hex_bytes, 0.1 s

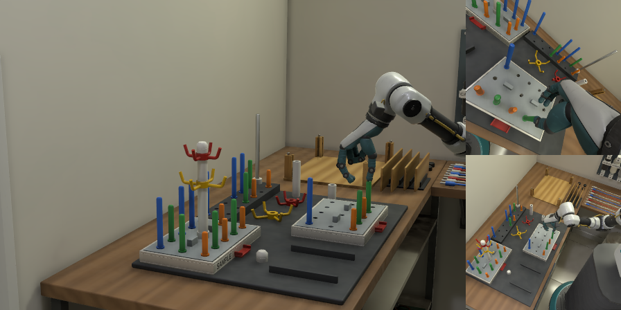R 308 414 1607, 16 98 -7, -90 18 40, 29, tips 16 25 125, 24 69 125, 6 69 125, -10 40 66, -21 39 59. Base. Camera 541, 0 22 98, 100 0 0

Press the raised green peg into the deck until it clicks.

7FB7FC7EA800800800BAA7F97F17FD800800800800800800800800800800800800800800800
